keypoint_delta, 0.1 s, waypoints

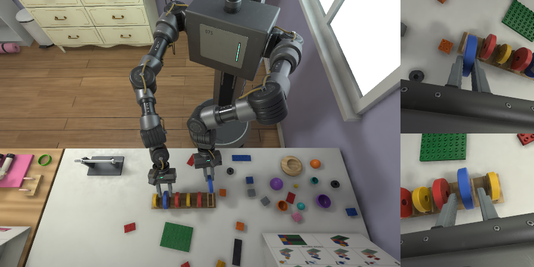R -176 880 142, 2 78 -63, -100 0 -3, 36. L 20 831 199, 9 80 -60, -99 -1 -15, 16. Base. Camera 1692, -2 90 45, 100 2 0

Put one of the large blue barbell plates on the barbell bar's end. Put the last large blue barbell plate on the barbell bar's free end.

R499500500465499499536499502 L500500500515499503484499498 B500500500
